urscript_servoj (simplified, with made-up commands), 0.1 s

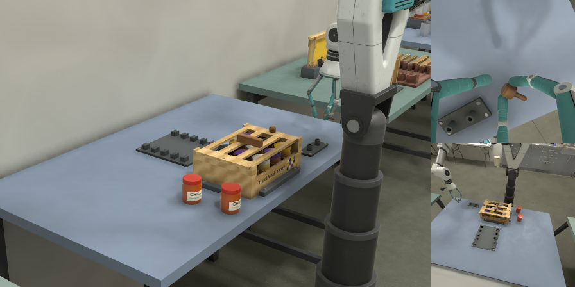R joints 47 89 -82 89 -85 51 -33, 370 -530 74, 7 8 -99, -86 -50 -10, 27, tips 0 -26 200, 15 8 200, -15 8 200. Torso joints 481. Base. Camera -561 1389 800, 55 -75 -37, -80 -60 3
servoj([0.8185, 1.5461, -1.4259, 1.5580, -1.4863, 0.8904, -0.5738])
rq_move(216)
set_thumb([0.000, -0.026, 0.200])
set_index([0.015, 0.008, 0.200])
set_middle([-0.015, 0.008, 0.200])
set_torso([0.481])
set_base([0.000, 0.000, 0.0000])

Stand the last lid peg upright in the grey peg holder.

servoj([0.7367, 1.6512, -1.5356, 1.6390, -1.0532, 0.5938, -1.1801])
rq_move(238)
set_index([0.004, 0.006, 0.197])
set_middle([-0.003, 0.007, 0.197])
set_base([0.000, 0.000, 0.0002])
